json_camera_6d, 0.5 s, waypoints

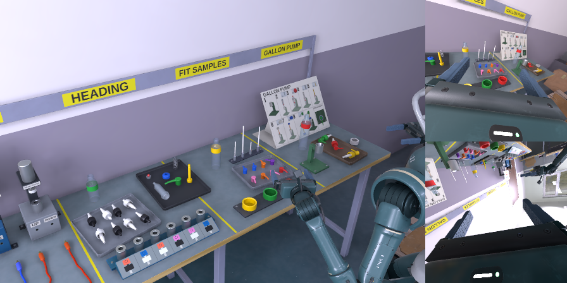R 770 -28 1599, -99 11 -6, 10 47 -88, 110. L 274 114 1359, -9 -45 89, 100 -1 9, 110. Base. Camera 1052, 0 -86 -51
{"right": {"position": [0.770, -0.028, 1.599], "rotation": [0.069, 0.874, 0.481, 0.103, 0.473, -0.875], "gripper": 0.110}, "left": {"position": [0.274, 0.114, 1.359], "rotation": [0.029, -0.892, -0.451, 0.996, -0.013, 0.090], "gripper": 0.110}, "base": [0.000, 0.000, 0.000]}

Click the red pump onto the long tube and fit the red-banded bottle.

{"right": {"position": [0.769, -0.028, 1.601], "rotation": [0.070, 0.875, 0.479, 0.103, 0.471, -0.876], "gripper": 0.110}, "left": {"position": [0.272, 0.114, 1.361], "rotation": [0.027, -0.893, -0.450, 0.996, -0.014, 0.089], "gripper": 0.110}, "base": [0.124, 0.008, -0.006]}
